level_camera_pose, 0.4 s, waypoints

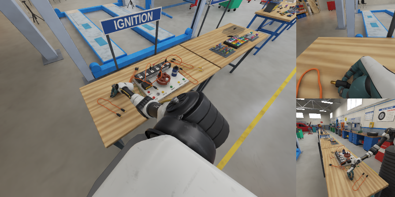R -327 723 538, -56 77 -30, -47 0 88, 5, tips 16 31 124, 16 58 125, 7 44 64, -10 41 57, -21 41 51. Base. Head -52 55. Camera 736, 0 82 57, 100 0 0
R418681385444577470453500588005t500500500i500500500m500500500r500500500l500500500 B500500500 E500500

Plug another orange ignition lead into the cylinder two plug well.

R417678384444577470453500588000t501518494i503483493m500501499r500502499
